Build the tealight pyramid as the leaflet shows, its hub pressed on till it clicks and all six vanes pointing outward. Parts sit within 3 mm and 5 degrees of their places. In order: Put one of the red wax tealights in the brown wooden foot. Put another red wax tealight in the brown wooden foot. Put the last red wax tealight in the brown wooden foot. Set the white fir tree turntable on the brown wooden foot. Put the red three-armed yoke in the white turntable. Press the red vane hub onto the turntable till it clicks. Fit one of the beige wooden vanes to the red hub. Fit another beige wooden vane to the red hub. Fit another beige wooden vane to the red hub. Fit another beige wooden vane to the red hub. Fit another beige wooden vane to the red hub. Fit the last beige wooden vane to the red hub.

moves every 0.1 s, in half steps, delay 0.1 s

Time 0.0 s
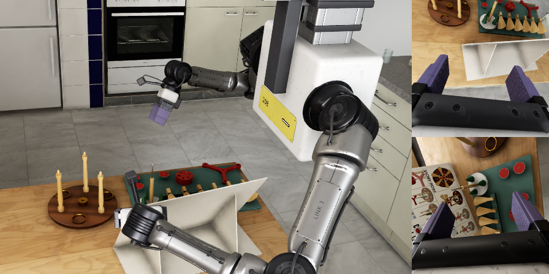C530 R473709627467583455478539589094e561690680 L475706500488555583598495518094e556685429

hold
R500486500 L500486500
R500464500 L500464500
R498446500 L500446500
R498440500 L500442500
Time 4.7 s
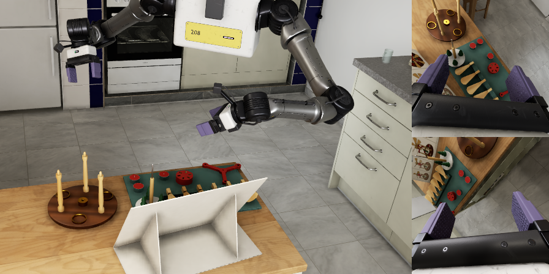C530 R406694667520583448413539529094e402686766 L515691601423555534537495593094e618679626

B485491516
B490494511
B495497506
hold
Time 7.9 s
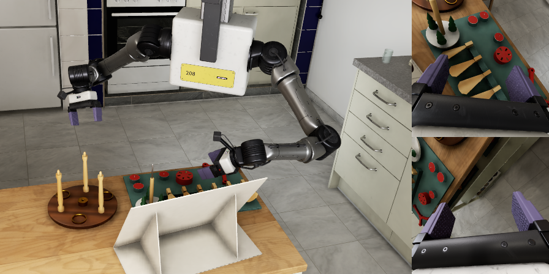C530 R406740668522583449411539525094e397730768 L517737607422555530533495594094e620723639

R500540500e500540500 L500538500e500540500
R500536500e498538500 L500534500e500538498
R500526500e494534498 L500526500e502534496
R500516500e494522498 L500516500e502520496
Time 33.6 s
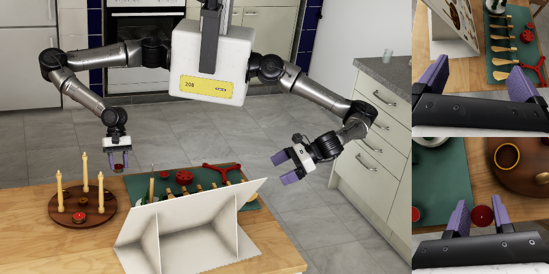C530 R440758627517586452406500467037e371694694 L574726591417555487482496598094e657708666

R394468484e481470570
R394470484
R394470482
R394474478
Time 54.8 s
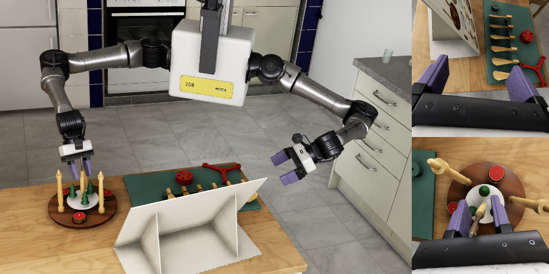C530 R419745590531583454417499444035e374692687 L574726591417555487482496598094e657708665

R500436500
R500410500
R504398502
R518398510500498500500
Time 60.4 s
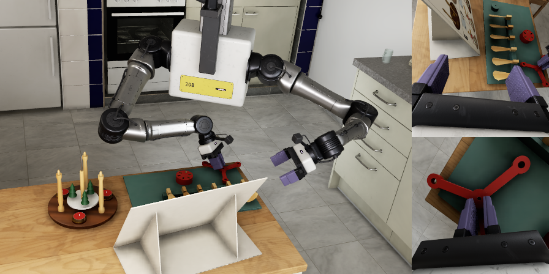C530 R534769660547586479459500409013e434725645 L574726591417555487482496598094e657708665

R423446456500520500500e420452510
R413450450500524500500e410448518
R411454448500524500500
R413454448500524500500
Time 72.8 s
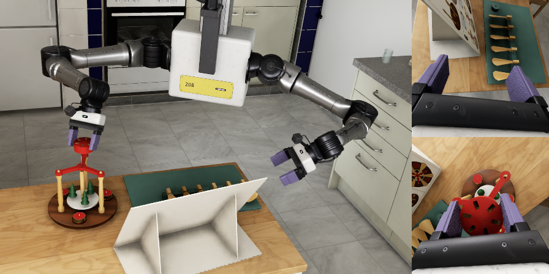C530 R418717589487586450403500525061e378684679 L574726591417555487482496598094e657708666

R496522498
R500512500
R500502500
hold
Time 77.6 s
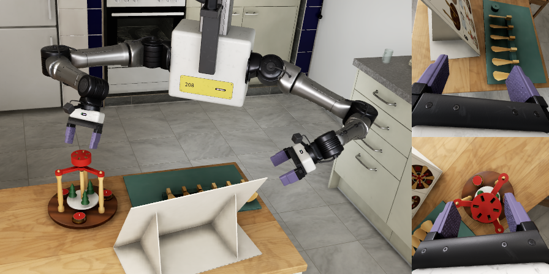C530 R420713589487585450403500524072e378683679 L574726591417555487482496598094e657708665

R595530532500478500500
R593548532500476500500
R591554532500478500500e515516476
R589556532500478500500
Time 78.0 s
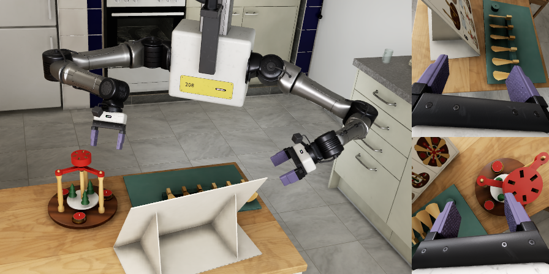C530 R440720596496585448400500508072e380685675 L574726591417555487482496598094e657708665

R589554532500478500500
R591554532500476498500
R591554532500476498500
R587556532500478500500
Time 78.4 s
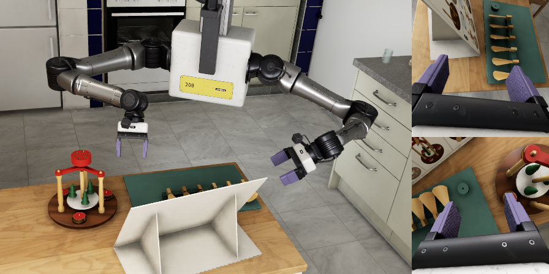C530 R459731603504585448400500491072e385690669 L574726591417555487482496598094e657708665

R587556532500478500500
R587558532498478500500e541536463
R585562532498480498500e547536463
R573566528500482498500
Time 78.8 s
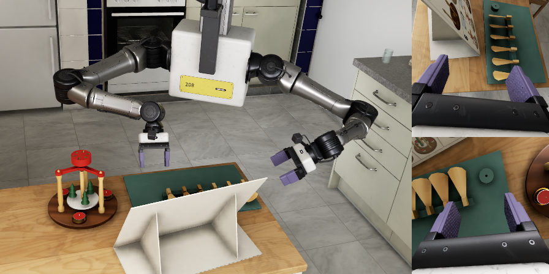C530 R477744610512585449403499476072e393698661 L574726591417555487482496598094e657708665

R554572521500486500500
R530564513500492500500
R512550504
R502530500
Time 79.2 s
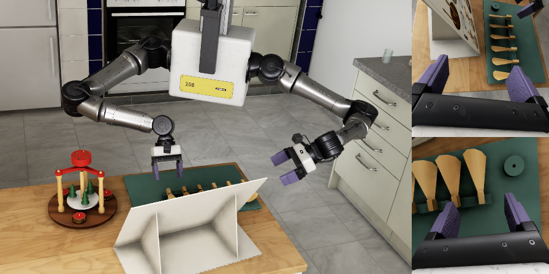C530 R487757613517585450405500468072e400708656 L574726591417555487482496598094e657708665

R500514500
R500502500
hold
hold
hold
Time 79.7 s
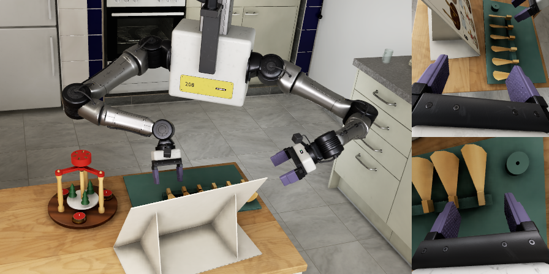C530 R487760613517585450405500468072e401710657 L574726591417555487482496598094e657708666

R504508484500500500460
R509516470500500500460
R511522470500500500460
R506524480e512506492
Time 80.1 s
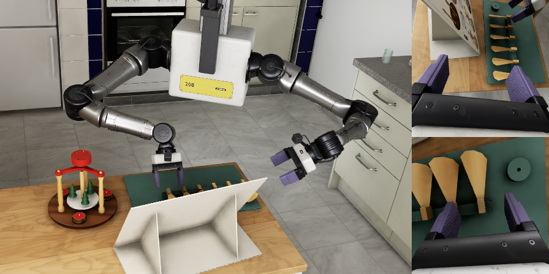C530 R489762609517585450405500468069e402711656 L574726591417555487482496598094e657708666

R502524490500500500462
R500518496
R500512500
hold
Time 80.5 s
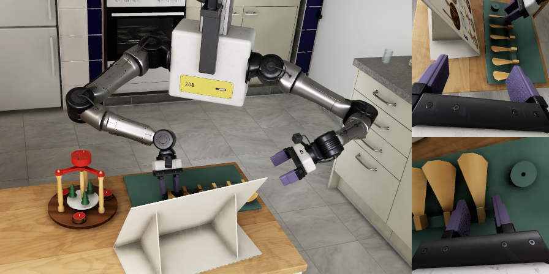C530 R489767607517585450405500468033e404713655 L574726591417555487482496598094e657708666

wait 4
R500500500500500500480
hold
hold
hold
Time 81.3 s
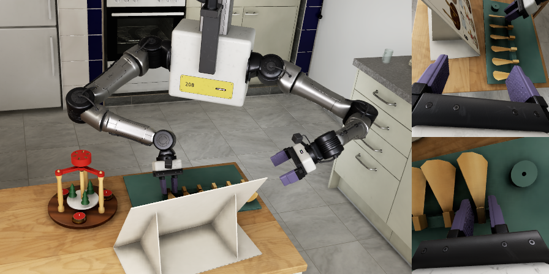C530 R489767608517585450405500468027e404713655 L574726591417555487482496598094e657708666

hold
hold
hold
hold
R500490500
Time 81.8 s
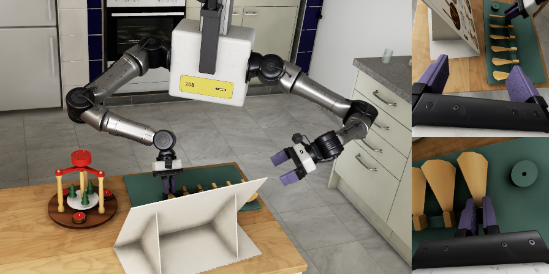C530 R489767608517585450405500468011e404713655 L574726591417555487482496598094e657708666

R500472500
R496446498500502500500
R486420496500508500500e488452494
R468410491500516502500e482444498
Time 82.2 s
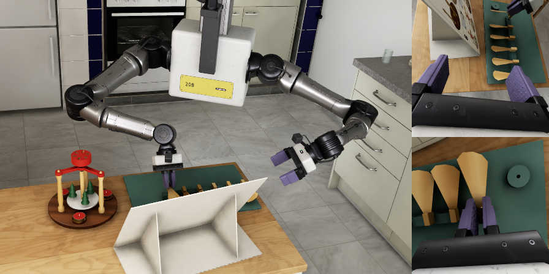C530 R489759607517585450405500469011e404710655 L574726591417555487482496598094e657708666

R446418485498528502500e474450507
R430430481498536500500
R424438480498540500500
R424442478500540502500
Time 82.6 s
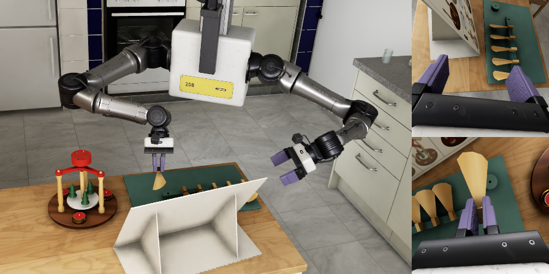C530 R477742604505584447401500490011e398700656 L574726591417555487482496598094e657708666

R426446478500540502500
R426446478498540502500
R426448480498538502500e480464516
R426446480498538500500
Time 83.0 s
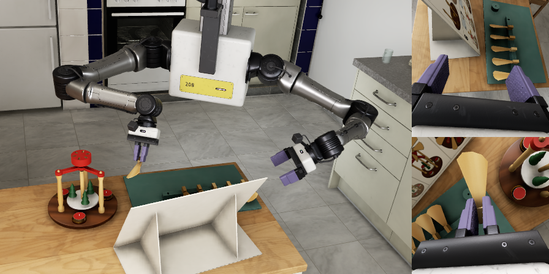C530 R461731600489584447402499519011e393694660 L574726591417555487482496598094e657708666

R424446480498540500500
R424446482498540502500
R426448482498540502500
R426448482498538500500
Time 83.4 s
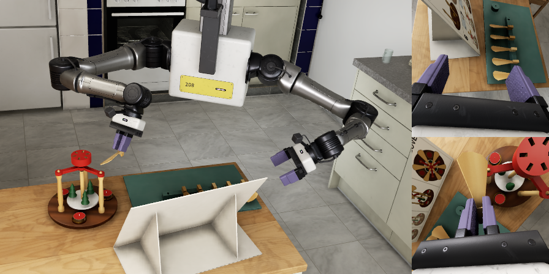C530 R445719596474583451411499546011e389687663 L574726591417555487482496598094e657708665

R426446482500538500500
R426446482500540502500
R426448482498540502500
R426450482498540502500
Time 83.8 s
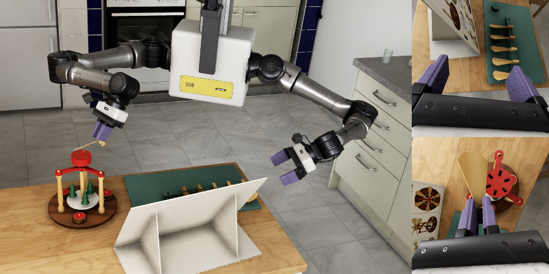C530 R429708592461583460428499569011e388682665 L574726591417555487482496598094e657708665

R426454484498540502500e502468500
R430472485498538502500e502460502
R432498485498536502500e500474504
R448532489500526500500
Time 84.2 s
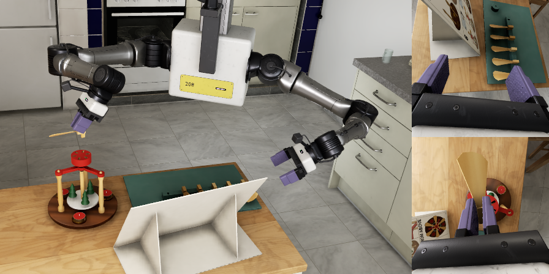C530 R414701589450582472451500587011e388676666 L574726591417555487482496598094e657707666

R476562495500514500500
R496572500
R502556500
R500530500
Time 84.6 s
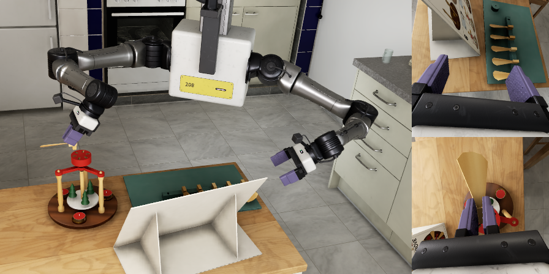C530 R409712588448582477459499591011e387680666 L574726591417555487482496598094e657708665

R498512500
hold
hold
hold
R502502500500496500500
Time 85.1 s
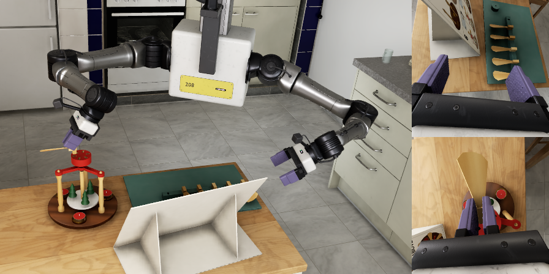C530 R409715588448582477459500591011e387682666 L574726591417555487482496598094e657708665

R502506500500492500500
R500510500
R498512500
R500514500
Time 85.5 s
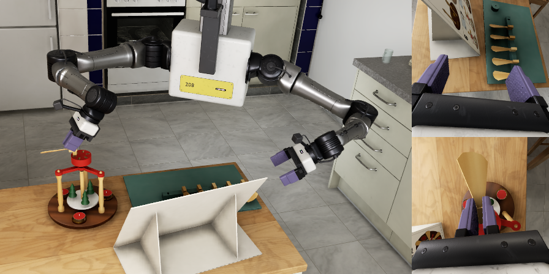C530 R409716588448582475456499590011e386682667 L574726591417555487482496598094e657708665

R500516500
R500520500
R500520500
R500512500
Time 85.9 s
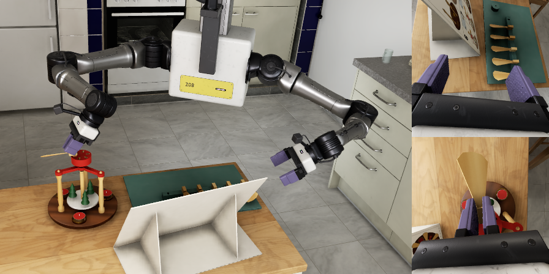C530 R409720588448582475456499590011e386684667 L574726591417555487482496598094e657708665

hold
hold
R500502500500500500510
R500502500500500500505
hold
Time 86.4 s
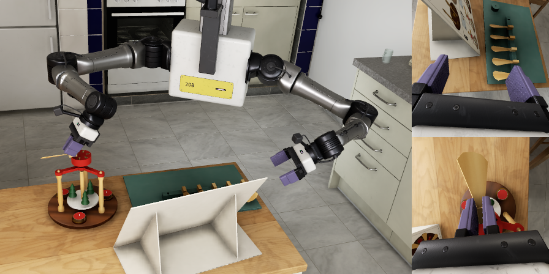C530 R409721588448582475456500590011e386684667 L574726591417555487482496598094e657708665

hold
R500482500
R500454500
R516444504498494500500
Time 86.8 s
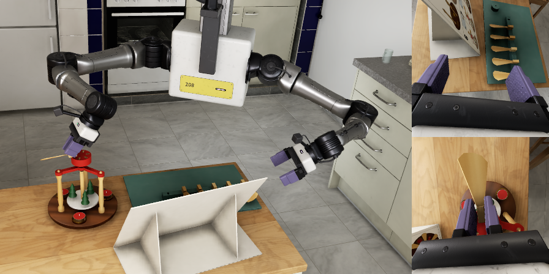C530 R409720588448582475456499590016e386684667 L574726591417555487482496598094e657708665

R542460511500480500500
R568492521502470500500
R580520524502464498500e498502502
R583540526502462498500e502512496
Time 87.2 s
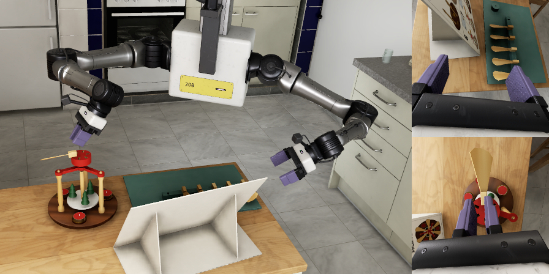C530 R417712590452582469445499583016e386681667 L574726591417555487482496598094e657708665

R583548526502462500500e504518494 Le500500500
R585552526502462500500e508524488
R585552528502460498500e510522488
R585546528500460498500
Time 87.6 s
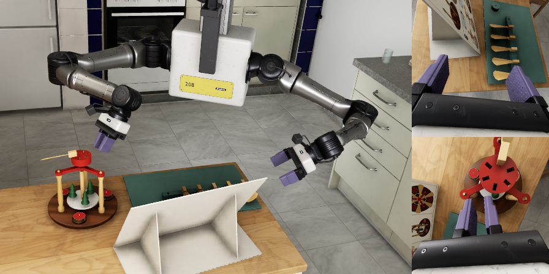C530 R435722596462583458424498565016e388684665 L574726591417555487482495598094e657708665

R583552528502462498500
R585552526502462498500
R585550528502462500500
R585550528502462500500
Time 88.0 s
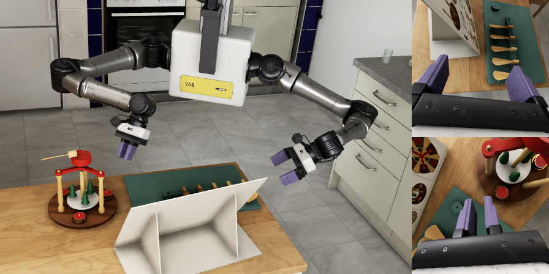C530 R453732601477583450409499541016e391690662 L574726591417555487482496598094e657708665

R585550528502462498500e531528475
R585550528502460498500e533526475
R585548530502460498500e535528475
R585550530502462498500e539528473
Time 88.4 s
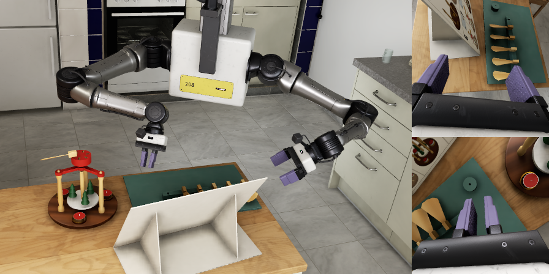C530 R471743607492584446401499514016e397696656 L574726591417555487482496598094e657708666

R585550530500462498500
R585550530500462500500
R583548530502462500500
R571540526502468498500
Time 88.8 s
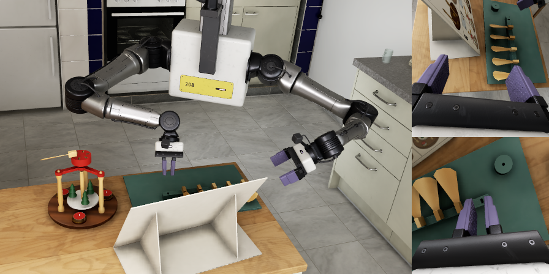C530 R489753614507584447401499486016e406702651 L574726591417555487482496598094e657708665

R550528517500478498500
R526516511500488500500
hold
hold
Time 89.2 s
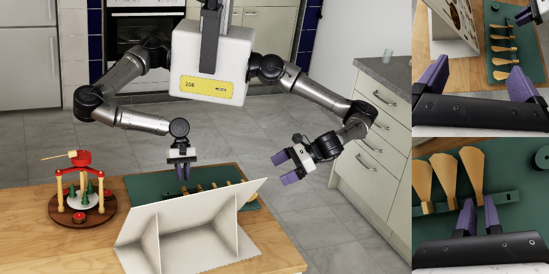C530 R500760618516585449405499469016e412707648 L574726591417555487482496598094e657708665

R500500500
hold
R502506492500500500510e504494496
R507514476
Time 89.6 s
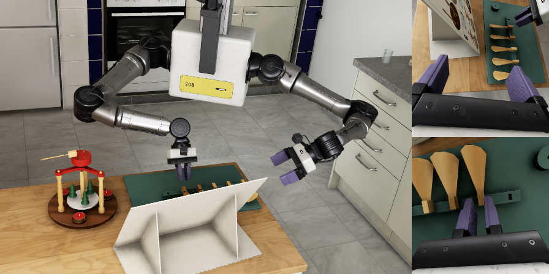C530 R501760618517585449405500468016e413708648 L574726591417555487482496598094e657708665

R509520470
R509524476
R504524486
R502522494
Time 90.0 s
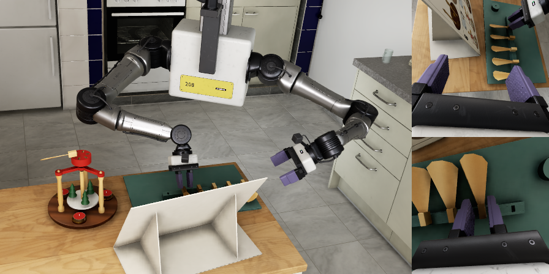C530 R502765612516585450405499468026e415708646 L574726591417555487482496598094e657708666

R500516498
hold
hold
hold
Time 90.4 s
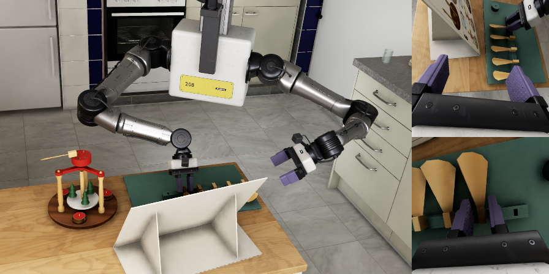C530 R502767612516585449405499468026e416711647 L574726591417555487482496598094e657708666

hold
R500500500500500500480
hold
hold
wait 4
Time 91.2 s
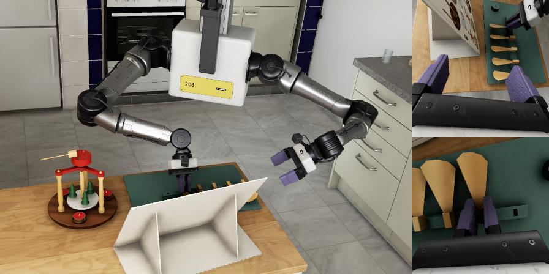C530 R502767612517585449405500468012e416711647 L574726591417555487482496598094e657708666

hold
R500498500
R500482500
R500462500
R500438500e492460492
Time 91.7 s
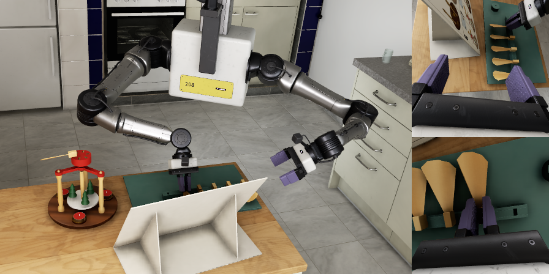C530 R503766612516585449405499468011e415710647 L574726591417555487482496598094e657708666

R498420498e490442490
R482410492500494500500
R462410487500490498500
R438422481500486498500
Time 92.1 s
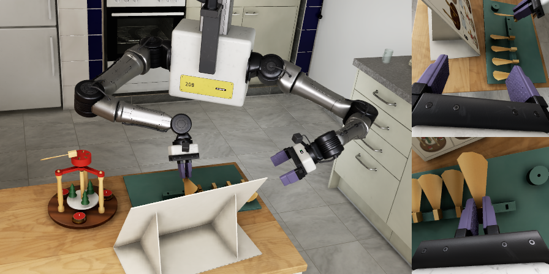C530 R501750611517585450406499467011e413699646 L574726591417555487482496598094e657708666

R423436474500482500500
R415448470500478500500
R413452468498478498500e429456560
R411456470498478498500
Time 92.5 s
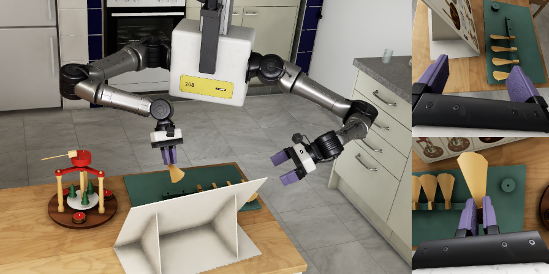C530 R486736606524584452411500455011e398689655 L574726591417555487482496598094e657708666

R409458470498478500500
R409458470498478500500
R411458470500478500500
R411458470500478498500
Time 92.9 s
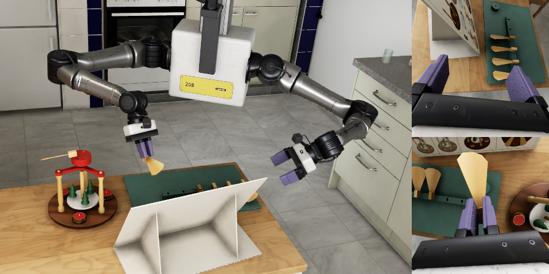C530 R467727600532583456419500441011e385682668 L574726591417555487482496598094e657708666

R411456468498476498500
R409458468498476500500
R409458470498478500500
R409460470498478500500
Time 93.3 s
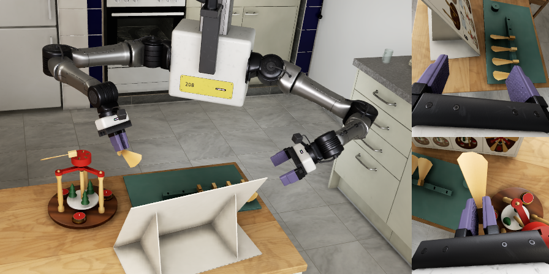C530 R448717594540583461430501429011e379681677 L574726591417555487482496598094e657708666

R411466472498478500500
R426486476498482500500
R448508483498486500500e500504500
R474524491
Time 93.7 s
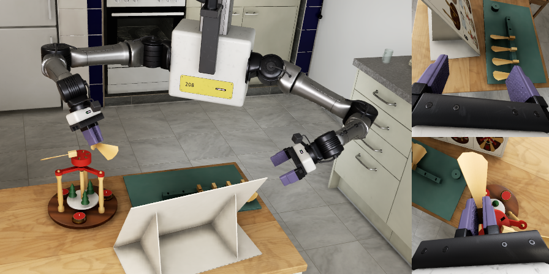C530 R430711588547582466441500419011e378682679 L574726591417555487482496598094e657708666

R492526496500498500500
hold
R500506500
hold
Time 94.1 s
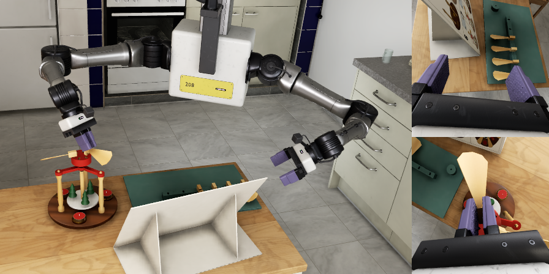C530 R426715587548582468444500417011e378683679 L574726591417555487482496598094e657708665

hold
R500502500
R500504498
R500508498
R500512498
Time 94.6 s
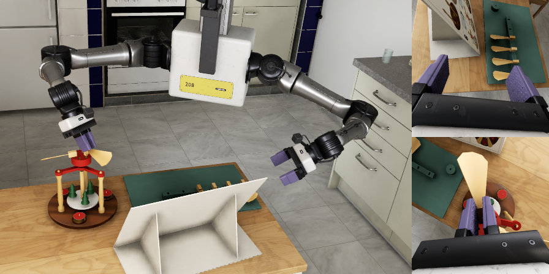C530 R426716586548582468444500417011e378683679 L574726591417555487482496598094e657708665

R500514500
R500516500
R500518500
R500518498500502500500
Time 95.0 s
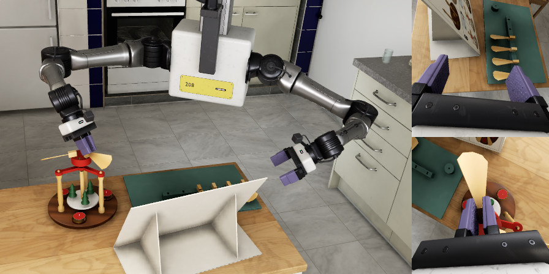C530 R426719586548582468444500417011e378684679 L574726591417555487482496598094e657708665

R498510496500510500500
R498504494500518500500
R494500492500528500500
R490500492500536500500
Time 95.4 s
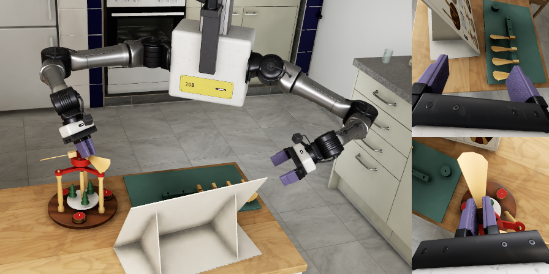C530 R426721585545582464437500422011e378685679 L574726591417555487482496598094e657708665

R490500492500538500500
R490500492500538500500
R490500492500540500500
R488498494500540500500
